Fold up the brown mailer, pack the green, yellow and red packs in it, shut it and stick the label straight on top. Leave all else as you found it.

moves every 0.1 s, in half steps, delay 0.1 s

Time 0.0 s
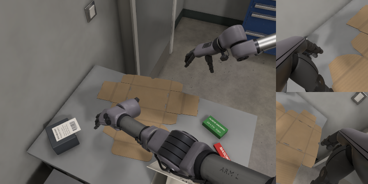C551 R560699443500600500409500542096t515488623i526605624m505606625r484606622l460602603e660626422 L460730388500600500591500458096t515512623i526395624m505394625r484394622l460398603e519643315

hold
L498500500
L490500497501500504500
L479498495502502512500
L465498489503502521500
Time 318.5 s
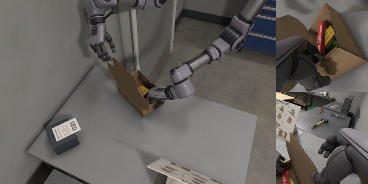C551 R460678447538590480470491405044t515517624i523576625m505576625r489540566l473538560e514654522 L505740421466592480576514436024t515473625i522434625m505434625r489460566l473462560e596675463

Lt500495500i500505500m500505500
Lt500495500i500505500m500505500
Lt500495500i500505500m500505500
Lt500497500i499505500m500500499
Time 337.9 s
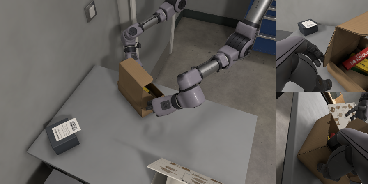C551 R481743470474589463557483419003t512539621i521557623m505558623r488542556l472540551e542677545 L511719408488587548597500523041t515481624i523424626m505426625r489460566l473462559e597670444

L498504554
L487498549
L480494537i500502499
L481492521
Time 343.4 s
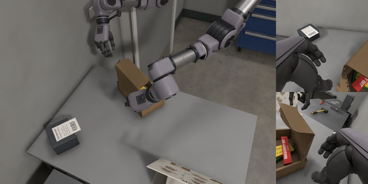C551 R455700476525596484472491404042t515519625i523575625m505575625r489540566l473537559e518668544 L491702400502589546598488518042t515482624i523425626m505425625r489460566l473462559e572650436

R479498440512526476500
R482508433512526477500
R486516431511524479500
R493514452508516489500
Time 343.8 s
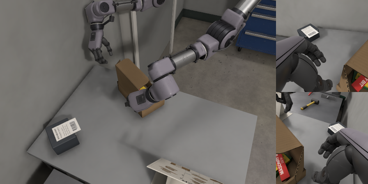C551 R451700464539591486455506411042t515519625i523575625m505575625r489540566l473537559e513659531 L491702400502589546598488518042t515482624i523425626m505425625r489460566l473462559e572650436

hold
R500504500502500500500
hold
R498498498
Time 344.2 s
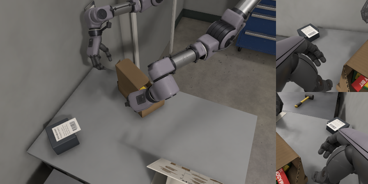C551 R451702458544589487449512415042t515519625i523575625m505575625r489540566l473537559e511654526 L491702401502589546598488518042t515482624i523425626m505425625r489460566l473462559e572650436

hold
hold
L498500502
L497500504
hold
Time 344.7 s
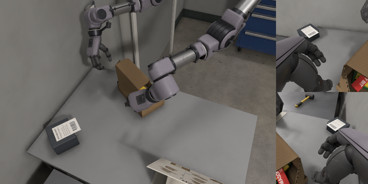C551 R451702457544589487450512414042t515519625i523575625m505575625r489540566l473537559e510653525 L490702401502589546598488518042t515482624i523425626m505425625r489460566l473462559e572650436

hold
hold
R508514499 L501514506
R516528498 L502528514
R521536497500502500500 L503536521
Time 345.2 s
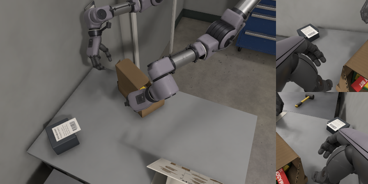C551 R451703457543589487450512414042t515519625i523575625m505575625r489540566l473537559e511654525 L490703401502589546598489518042t515482624i523425626m505425625r489460566l473462559e572650437

R521532497 L503532519
R520520499 L505520519
R524508502 L511508522
R528502502 L512502528
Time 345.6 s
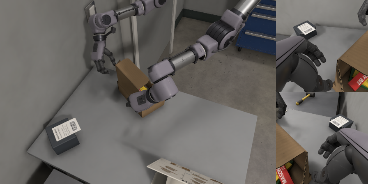C551 R455709457543589486449512415042t515519625i523575625m505575625r489540566l473537559e515657526 L491709405502589546598488518042t515482624i523425626m505425625r489460566l473462559e573653440

R533500497 L510500530
R533500493498500500500 L505500531500500502500
R532500491496500501500 L501500533
R530502488496500501500 L499502534499500504500
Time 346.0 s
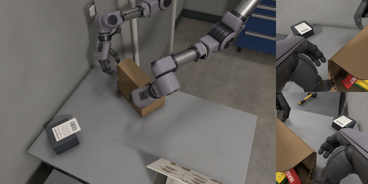C551 R462709456543589486449511415042t514519624i523575625m505575625r489540566l473537559e521662527 L493709411502589545598489518042t515482624i523425626m505425625r489460566l473462559e576659445

R528502488493500503500 L499502530501500508500
R525504498487500506500 L507504523500500516500t501499501
R523506510480500509500t502500500 L517506519499500520500
R524510518478500509500t503500500 L524508518498500524500t502499501
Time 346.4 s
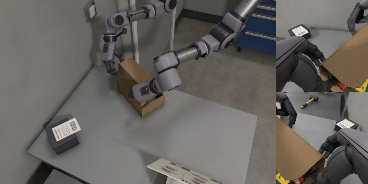C551 R467709454540589481449505414042t513518624i523575625m505575625r489540566l473537559e527666528 L493710417496589545598495518043t514483624i523425626m505425625r489460566l473462559e580664451

R524510518478500509500 L524510516498500524500
R522512515478498511500t504500500 L524512514498502524500t503499500
R522514517478496513500 L524514512498504526500
R522516517476496512500 L524516514496504526500
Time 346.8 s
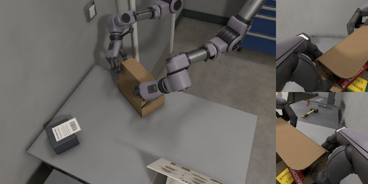C551 R471711457534588467450487415042t515518624i523576625m505575625r489540566l473537559e535672536 L497711420481588543598512517042t514482625i523425626m505425625r489460566l473462559e590671455

R522516517476498511500 L524518514496502526500
R520518517478496511500 L522518514498504524500
R518520515478494511500i500499500 L521520511498506524500
R516520513478494509500i500498500 L519520509498506524500
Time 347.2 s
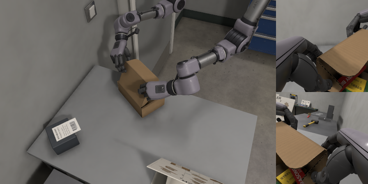C551 R475714460527585454454469417043t516518624i523577625m505575625r489540566l473537559e540677545 L501714422467585542594531513042t515481625i523424626m505425625r489460566l473462559e600676457

R516520515478494509500t501501500 L519520511498506524500t502500499i500502499
R516522513478492509500t500501500 L519522509501508522500
R514524512481490507500i500498500 L515524508501510522500t501501499
R513522510481490507500 L515524506501510522500
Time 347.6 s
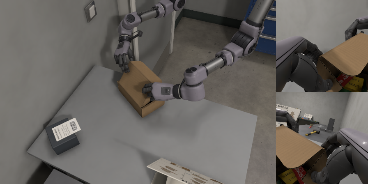C551 R478718463524578442461453421043t516518624i523576625m505575625r489540566l473537559e541679553 L505718424455578543588546508042t516482624i523424625m505425625r489460566l473462559e607677455

R511522510481490507500t500501500i500497500 L515522506501510520500i500502500
R507514507487494504500 L510514503502506512500
Lt500497500i500502500m500502499
Ri500497500 Lt500493500i500503500m500504499r500500498l500500498
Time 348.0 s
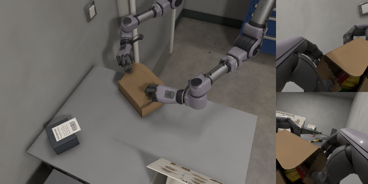C551 R480721464524572435468442425043t515518624i523576625m505575625r489540566l473537559e538678557 L507722426447572546582558503043t516482624i523423625m505425625r489460566l473462559e610677451

Lr500500497
R500502502 L502500500i500504500l500500497
R495502509 L507500491t501495500m500503500r500500497
R489498519t500500501i500498500m500502500 L513500484498502498500i500504500r500500497l500500498
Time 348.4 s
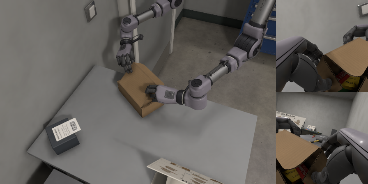C551 R480721464524572435468442425043t515518624i523576626m505575625r489540566l473537559e538678557 L507721426447571546581558503039t515479624i523424625m505427625r489460563l473462557e610676451

R490486529t500495501i500502500m500506500 L508496487491506493500t501498500l500499498
R495476536t500491500i501508500m500509500 L499492496484510485500t500499500r500499498
R496468540t500489500i501512500m500510500 L494492501481514481500t499506500i500500499m500496500r500500505l500500504
R500466538500498498500t500488500i501513500m500511500 L494490501481514479500i500499500
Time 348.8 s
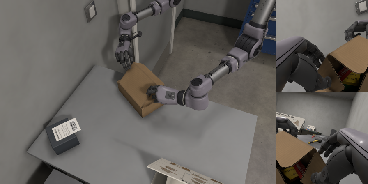C551 R478719470524572435468442425050t515514625i523578626m505580625r489540566l473537559e538679562 L508721423453577544584554497034t516476624i523425626m505429625r489460560l473462555e609676450

R517462535504498488500t500489500i501512500m500511500 L494490501481514481500
R521474521504500486500 L496494501488508488500
R511492508503500494500t500496499
hold
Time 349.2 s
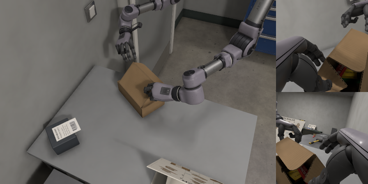C551 R480712477528572436466446423078t515501625i525593626m505593626r489540566l473537559e540679569 L507719423466586538589542483042t515482624i523424625m505425625r489460566l473462559e604675451

R500500500 Li500502500
hold
L500500500i500503499
R511494494500500498500 L500498500495504495500
R525488484503500494500 L498494500489508490500
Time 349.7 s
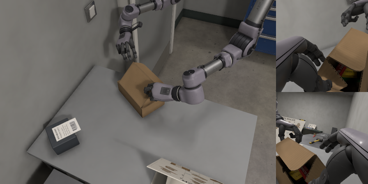C551 R481712477529572437466446423080t515499624i525594626m505594625r489540566l473537559e540679569 L507719423467587537589542483043t515482624i523423625m505424625r489460566l473462559e604675451

R534484477503500492500 L496492499486510486500i500503500
R536484475503500492500 L496492499484510483500
R536486463503500494500 L496492501482512483500
R536488447 L496492501480514483500i500503500
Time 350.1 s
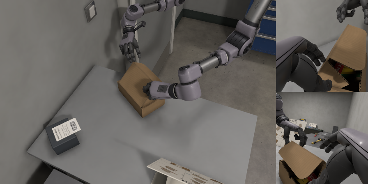C551 R487709473532572438463449422080t515499624i525594626m505594625r489540566l473537559e546681566 L507718422477592531591532474042t515482624i523424625m505424625r489460566l473462559e599674452

R538490435 L498494502486510486500
R538490435
R527494456
L502502500
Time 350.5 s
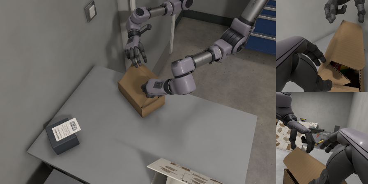C551 R494707461533572439463450422080t515499624i525594626m505594625r489540566l473537559e554681553 L507717422487596523592521466042t515482624i523425625m505424625r489460566l473462559e594672454

hold
hold
R496512497
R492524497 L502502502
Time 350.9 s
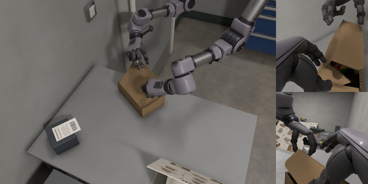C551 R496706458533572439463450422080t515499624i525594626m505594625r489540566l473537559e555680550 L507717422487596523592521466042t515482624i523425625m505424625r489460566l473462559e594672454

R491528495
R491528495
R487526492 L500502502500500500500
R483524489500498500500 L500502502
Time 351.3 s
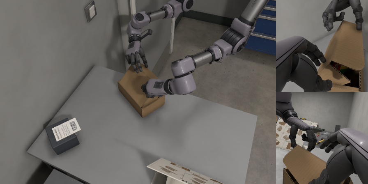C551 R494711457533572439463450422080t515499624i525594626m505594625r489540566l473537559e552680550 L507717422487596523592521466042t515482624i523425625m505424625r489460566l473462559e594672454

R480522487
R481520489 L502502500i500501500
R491528495 L507510505
R502536502 L517518511i500500501
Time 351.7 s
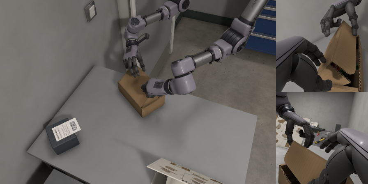C551 R490716454534572439463450421080t516499624i525594626m505594625r489540566l473537559e546679548 L507717422487596523592521466042t515482624i523426625m505424625r489460566l473462559e594673454

R507530505t498500501 L520524515
R506520503 L518524513
L511518510i500501499
hold
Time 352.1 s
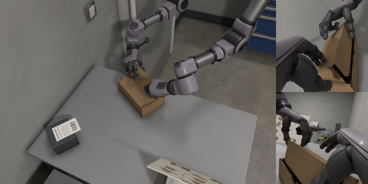C551 R491722455534572439463450421082t515497625i525594626m505594625r489540566l473537559e545679548 L510721425486596523592521467042t515482624i523424626m505424625r489460566l473462559e597674457

Rt499503500
Rt499504500
L503506505
Rt499504500 L509516507i500503499
R501498504t499504500 L516530513
